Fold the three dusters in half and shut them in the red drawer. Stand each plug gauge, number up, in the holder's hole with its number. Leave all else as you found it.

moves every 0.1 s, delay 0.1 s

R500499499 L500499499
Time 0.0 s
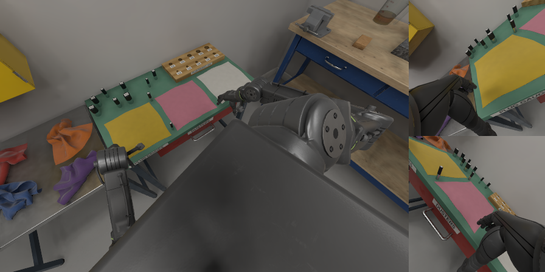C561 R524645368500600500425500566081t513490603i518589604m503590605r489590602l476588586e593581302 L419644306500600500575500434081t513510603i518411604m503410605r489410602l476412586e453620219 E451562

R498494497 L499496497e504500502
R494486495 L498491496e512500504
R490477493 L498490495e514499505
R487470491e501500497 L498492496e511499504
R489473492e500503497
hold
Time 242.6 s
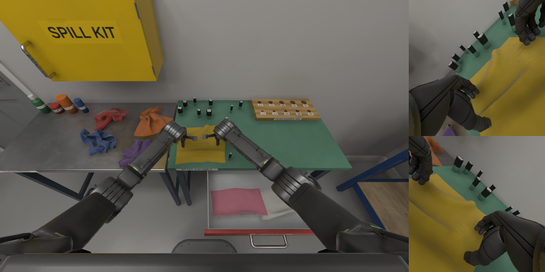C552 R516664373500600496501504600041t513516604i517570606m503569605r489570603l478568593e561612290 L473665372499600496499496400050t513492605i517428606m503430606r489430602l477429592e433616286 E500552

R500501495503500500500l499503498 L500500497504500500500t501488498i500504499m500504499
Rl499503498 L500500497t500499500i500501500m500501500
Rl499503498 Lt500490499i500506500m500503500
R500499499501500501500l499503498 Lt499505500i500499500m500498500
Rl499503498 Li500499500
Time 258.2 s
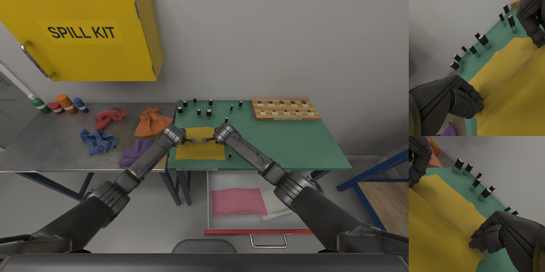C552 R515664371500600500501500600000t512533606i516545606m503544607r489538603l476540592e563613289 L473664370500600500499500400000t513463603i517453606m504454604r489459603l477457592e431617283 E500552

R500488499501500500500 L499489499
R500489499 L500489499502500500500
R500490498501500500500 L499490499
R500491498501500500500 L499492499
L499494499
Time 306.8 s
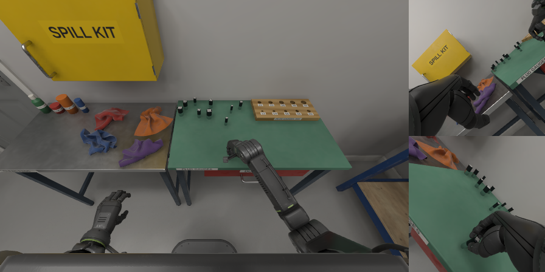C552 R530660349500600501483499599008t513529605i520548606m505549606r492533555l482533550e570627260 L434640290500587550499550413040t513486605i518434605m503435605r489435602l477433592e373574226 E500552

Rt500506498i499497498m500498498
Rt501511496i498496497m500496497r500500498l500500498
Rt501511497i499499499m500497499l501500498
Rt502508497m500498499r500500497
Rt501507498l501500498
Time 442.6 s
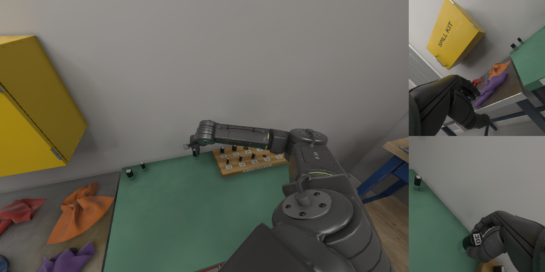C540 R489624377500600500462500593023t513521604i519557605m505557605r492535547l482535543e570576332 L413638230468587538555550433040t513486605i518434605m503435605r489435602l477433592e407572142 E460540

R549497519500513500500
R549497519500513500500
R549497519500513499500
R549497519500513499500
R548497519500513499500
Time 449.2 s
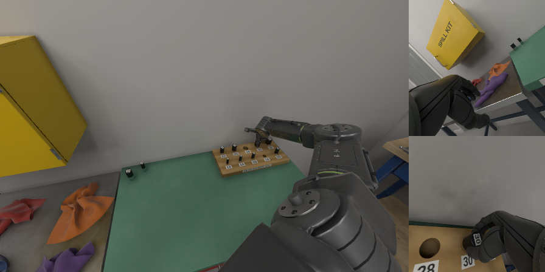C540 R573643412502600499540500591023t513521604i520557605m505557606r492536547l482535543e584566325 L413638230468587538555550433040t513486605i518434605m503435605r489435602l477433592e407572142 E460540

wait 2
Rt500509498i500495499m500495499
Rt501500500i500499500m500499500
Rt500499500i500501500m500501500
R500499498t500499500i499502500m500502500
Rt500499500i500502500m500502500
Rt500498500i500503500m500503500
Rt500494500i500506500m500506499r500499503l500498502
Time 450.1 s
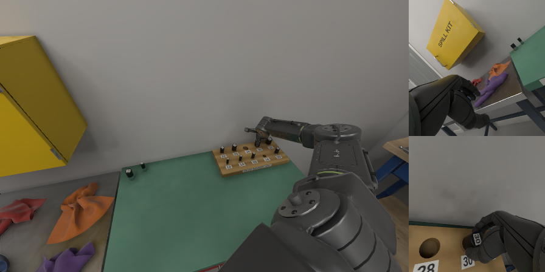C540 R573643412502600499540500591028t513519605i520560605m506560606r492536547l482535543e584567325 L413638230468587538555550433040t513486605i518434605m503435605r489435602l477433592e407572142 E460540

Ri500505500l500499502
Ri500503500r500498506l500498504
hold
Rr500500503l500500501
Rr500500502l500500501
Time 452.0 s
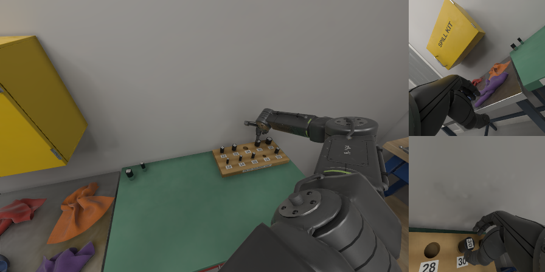C540 R569632410501600500538500593040t513513604i520565605m506566605r492534556l482532550e587560323 L413638230468587538555550433040t513486605i518434605m503435605r489435602l477433592e407572142 E460540

R462497484500491500500
R459499483500490500500
R457499482500489501500
R456499481500489501500
R455499480500489501500
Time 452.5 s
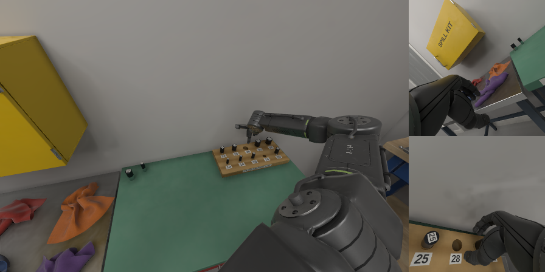C540 R555631405501600500526500597040t513513604i520565605m506566605r492534556l482532550e587559323 L413638230468587538555550433040t513486605i518434605m503435605r489435602l477433592e407572142 E460540

R454499480500489501500
R453499480500488501500
R452499480500488500500
R452499479500487500500
R450499479500487500500
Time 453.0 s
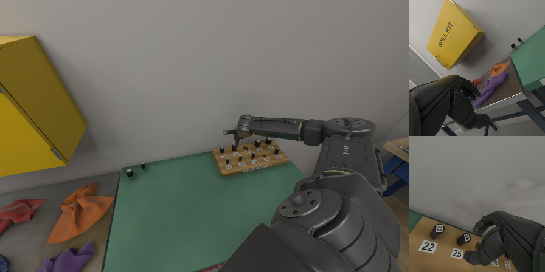C540 R537631398501600500511500599040t513513604i520565605m506566605r492534556l482532550e586561324 L413638230468587538555550433040t513486605i518434605m503435605r489435602l477433592e407572142 E460540

R450499479500487501500
R448499479500487501500
R448499479500487501500
R447499479499487501500e482515510
R447499480500487501500e480517510
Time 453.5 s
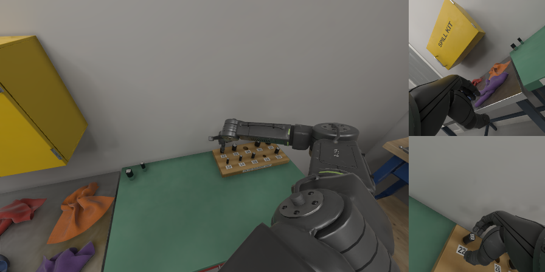C540 R518631390501600500494500600040t513513604i520565605m506566605r492534556l482532550e582567327 L413638230468587538555550433040t513486605i518434605m503435605r489435602l477433592e407572142 E460540

R446499480500487500500e477518511
R446499481500487500500
R446499481500487500500t500497500i500503500m500503500
R446499482500487501500
R445499482500487501500
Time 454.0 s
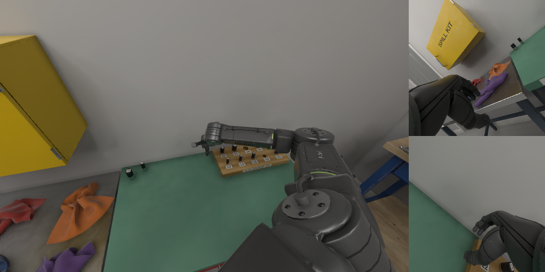C540 R500631384501600500480500598041t513513605i520566605m506566605r492534556l482532550e573574331 L413638230468587538555550433040t513486605i518434605m503435605r489435602l477433592e407571142 E460540

R445499482500487501500t500499500
R445499483500487500500
R446499484500488500500
R446499485500488500500
R446499485500488501500
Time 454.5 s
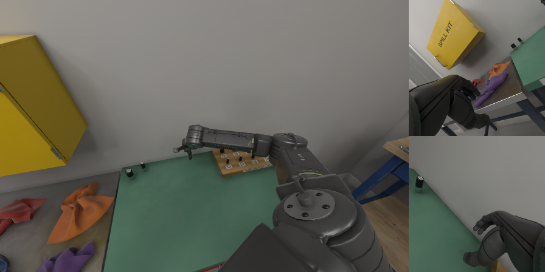C540 R477631378500600500462500593045t513510604i520568605m506568605r492534556l482532550e561581334 L413638230468587538555550433040t513486605i518434605m503435605r489435602l477433592e407571142 E460540

R447499486500488501500e459509506
R447499486501488501500
R448498486501488500500
R449498487501488500500
R450499487500488500500
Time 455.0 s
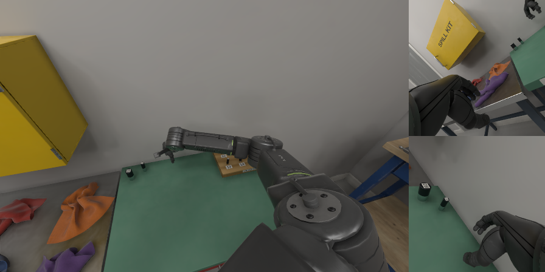C540 R457631373500600500448500586045t513510604i520568605m506568605r492534556l482532550e545586336 L413638230468587538555550433040t513486605i518434605m503435605r489435602l477433592e407571142 E460540

R450499488500489501500
R451499488500489501500
R453499489500490501500
R455499489501490500500
R455499489501490501500
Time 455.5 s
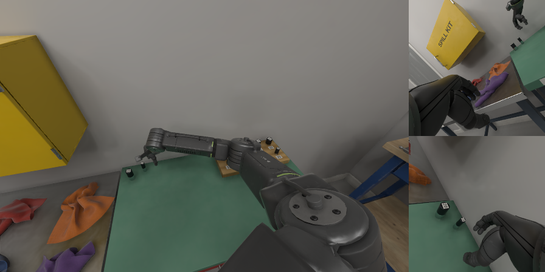C540 R440631369500600500437501578045t513510604i520568605m506568605r492534556l482532550e529587336 L413638230468587538555550433040t513486605i518434605m503435605r489435602l477433592e407571142 E460540

R457499489501490501500
R458499489500490501500
R460499490500490500500e462493492
R461499490500491500500e462491491
R464500491501492500500
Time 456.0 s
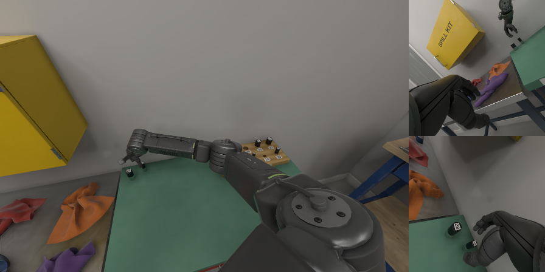C540 R424631366500600500428500569045t513510604i520568605m506568605r492534556l482532550e515587333 L413638230468587538555550433040t513486605i518434605m503435605r489435602l477433592e407571142 E460540

R469503492501493501500
R477510494
R486518496500497501500
R494520498
hold
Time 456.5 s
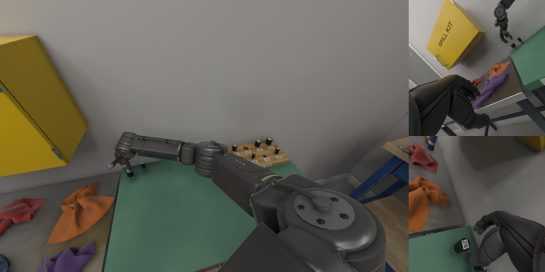C540 R412634363500600500422500563045t513510604i520568605m506568605r492534556l482532550e504585330 L413638230468587538555550433040t513486605i518434605m503435605r489435602l477433592e408572142 E460540

hold
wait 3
R501500500
hold
R501501500t500502500i500499500m500499500
R502504500t500507500i500497500m500497500r500500499
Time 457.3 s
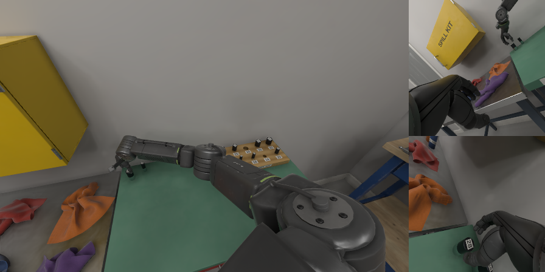C540 R411637363500600500422500562045t513510604i520568605m506568605r492534556l482532550e502586328 L413638230468587538555550433040t513486605i518434605m503435605r489435602l477433592e408572142 E460540

R502508500t500502500i500498500m500498500r499500500
R502511500t500504500i500498500m500498500
R502513500t500499500
R502514500
R502514499r501500500
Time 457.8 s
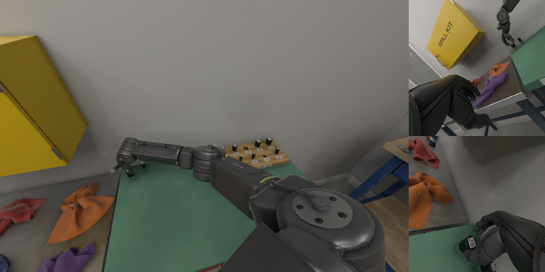C540 R412640363500600500422500562038t513515605i520565605m506566605r491534556l482532550e502588328 L413638230468587538555550433040t513486605i518434605m503435605r489435602l477433592e408572142 E460540

R501513499
R502510500
R502506500
hold
hold
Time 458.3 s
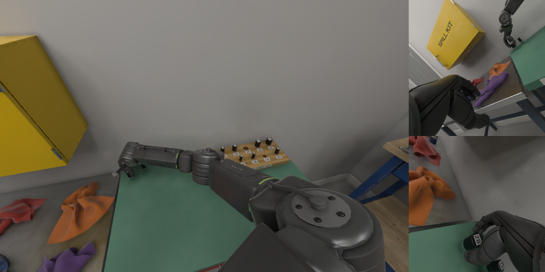C540 R412645363500600500422500562039t513514605i520565605m506566605r492534556l482532550e501589326 L413638230468587538555550433040t513486605i518434605m503435605r489435602l477433592e408572142 E460540

hold
hold
hold
R502499501
R503500501
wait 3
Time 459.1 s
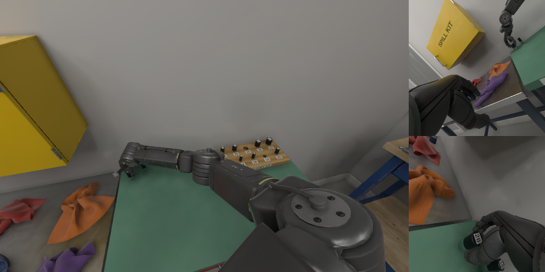C540 R412646363500600500422500562039t513514605i520565605m506566605r492534556l482532550e502589326 L413638230468587538555550433040t513486605i518434605m503435605r489435602l477433592e408572142 E460540

hold
Rt500505500i500495500m500495500
hold
Rt500505500i500495500m500495500
Rt500504500i500495500m500495500
Rt500504500i500495500m500495500
Rt500504500i500499500m500495500
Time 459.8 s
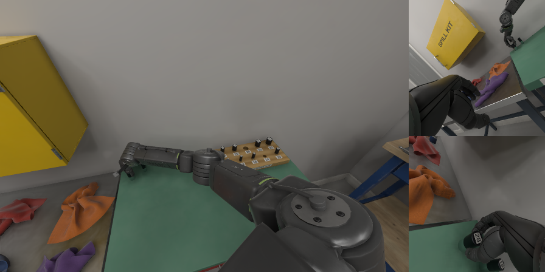C540 R412646363500600500422500562028t513519605i520559605m506560605r492534556l482532550e502589326 L413638230468587538555550433040t513486605i518434605m503435605r489435602l477433592e408572142 E460540

Rt500505500m500495500
Rt500504499i500497499m500498499
Rt501509498i499493499m500496498r500500498l500501499
Rt501511497i499492498m499494497l500500498
Rr500500497l501500498
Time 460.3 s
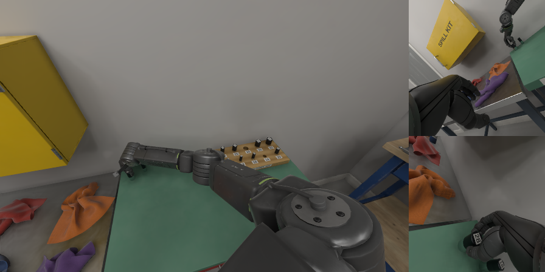C540 R412646363500600500422500562023t513522605i520557605m506557605r492534555l482533549e502589326 L413638230468587538555550433040t513486605i518434605m503435605r489435602l477433592e408572142 E460540

Rt501512497i499492498m500493498l501500498
Rr500500498l501500498
Rr500500498l500500498
Rt501513496i499492498r499500498l500500498
Rr499500498l500500498
Rr500500498
R501495500t501514496i499491498r500501498l500501498
R501487500r500501498
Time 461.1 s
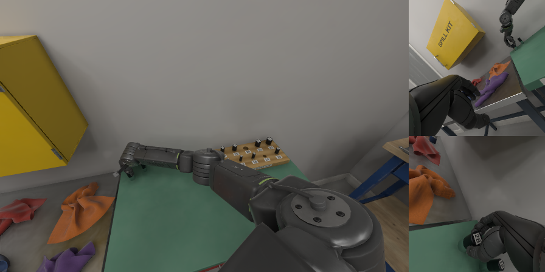C540 R412646363500600500422500562022t513522604i520557605m506556605r492534550l482533545e502589326 L413638230468587538555550433040t513486605i518434605m503435605r489435602l477433592e408572142 E460540

R501478500m499493497
R501470499t501516495i498490497m499492497r500501499l500501499
R502466499
R503465499t502516495r500501499
R505466500l500501500
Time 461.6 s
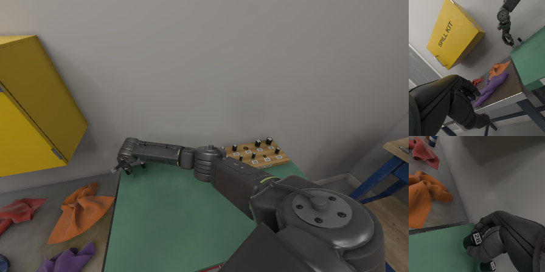C540 R412639363500600500422500562021t512522604i520556605m505556605r492535548l482534543e503587328 L413638230468587538555550433040t513486605i518434605m503435605r489435602l477433592e408572142 E460540

R508469501e509488511
R514473502500501500500e513490512
R521479504500503500500e519493512
R528484505500505500500e524497512
R534490507500507500500
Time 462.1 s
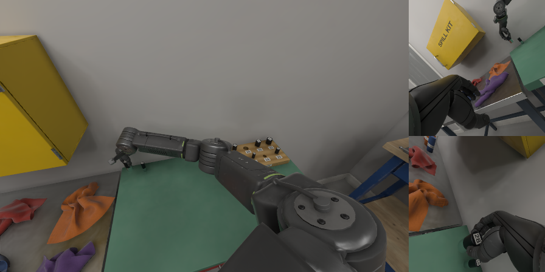C540 R415628364500600500423500563021t513522604i520556605m505555605r492536547l482535543e508584332 L413638230468587538555550433040t513486605i518434605m503435605r489435602l477433592e408571142 E460540

R539494508500508500500
R542496509500508500500
R544497509499508500500
R545497509499508500500
R546497509499509500500
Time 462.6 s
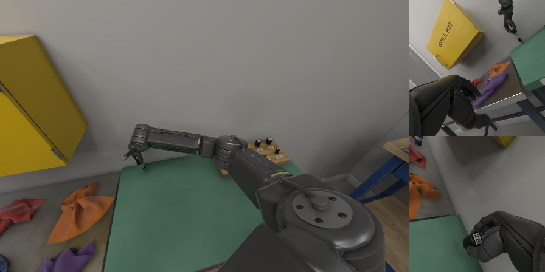C540 R429626367500600501429499570021t513522604i520556605m505555605r492536547l482535543e520585336 L413638230468587538555550433040t513486605i518434605m503435605r489435602l477433592e407571142 E460540

R547497509500509499500
R548497510500509499500
R549498510500509499500
R549497510500509500500e541493502
R550497510500509500500
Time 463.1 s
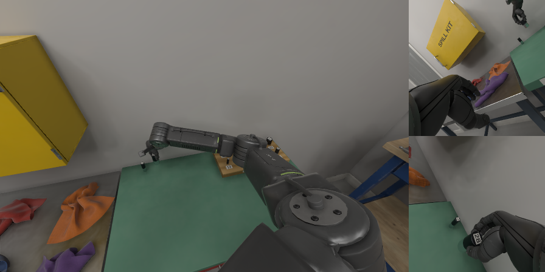C540 R446625370500600500437500578021t513522604i520556605m505555605r492536547l482535543e535585337 L413638230468587538555550433040t513486605i518434605m503435605r489435602l477433592e407571142 E460540

R550497510500510500500
R551497511499510500500
R551497511499510500500
R551497512500510500500
R551497513500510499500
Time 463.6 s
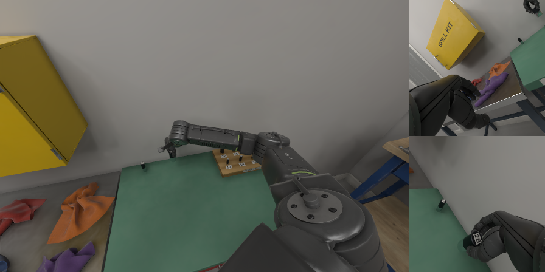C540 R462625374499600500446499584021t513522604i520556605m505555605r492536547l482535543e551582337 L413638230468587538555550433040t513486605i518434605m503435605r489435602l477433592e407572142 E460540

R551497513500509499500
R550497514500510500500
R550498514500511500500
R550498515500513500500
R550497515500514500500
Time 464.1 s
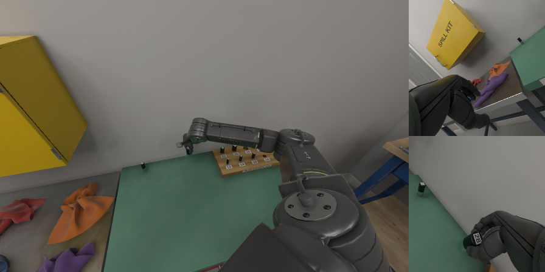C540 R483624380499600500459500591021t513522604i520556605m505555605r492536547l482535543e565577334 L413638230468587538555550433040t513486605i518434605m503435605r489435602l477433592e407572142 E460540

R550497516499514500500
R549497516499514500500t501516495r500501499
R549498517499514499500
R548498517500514499500
R548498517500514499500
